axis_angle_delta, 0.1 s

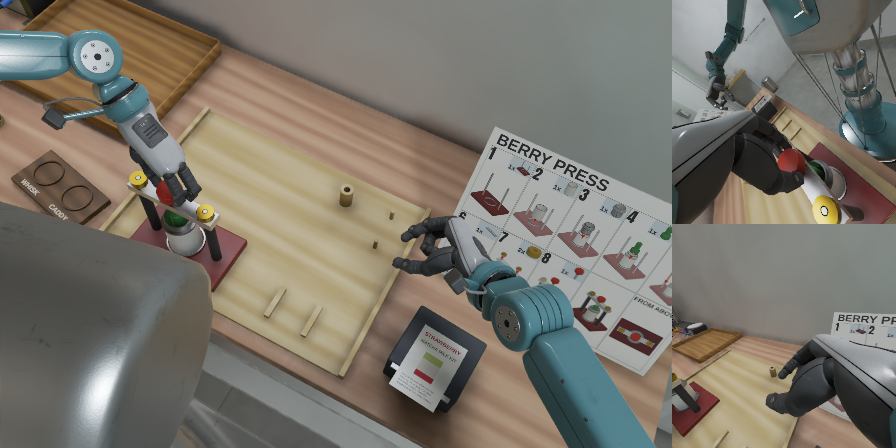R 468 -101 225, -14 73 -67, 98 19 0, 15, tips 15 25 125, 15 68 126, 7 44 74. L 393 262 192, 0 0 -100, 14 99 0, 33, tips 16 -22 125, 22 -70 126, 4 -70 125. Camera 50 -179 960, 47 21 -86, 49 -87 5

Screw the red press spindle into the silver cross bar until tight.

right position: 0.0 0.0 0.0; gripper: 1.6; thumb: 0.0 0.0 0.0; index: 0.0 0.0 0.0; middle: -0.1 0.0 0.0
left position: 0.0 0.0 -0.1; rotation: 0.00 0.00 -1.00 15.5; gripper: 1.8; thumb: 0.1 -1.2 -0.2; index: -0.1 0.8 -0.2; middle: 0.0 0.3 -0.1
